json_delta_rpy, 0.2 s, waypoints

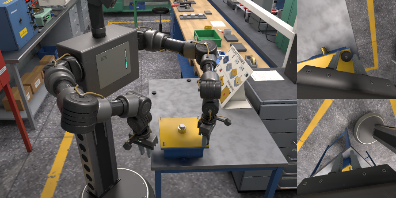R 431 -153 1017, -2 17 -98, -99 -16 0, 23. L 577 121 963, 0 0 -100, 15 -99 0, 39. Base. Camera 957 -778 1814, -53 66 -54, 79 61 -3

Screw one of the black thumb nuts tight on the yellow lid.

{"right": {"position": {"x": 0.1, "y": 0.1, "z": -0.3}, "rotation": {"roll": 0.0, "pitch": 0.3, "yaw": 0.3}}, "left": {"position": {"x": 0.1, "y": 0.0, "z": -0.2}, "rotation": {"roll": 0.2, "pitch": 0.0, "yaw": 57.9}}}
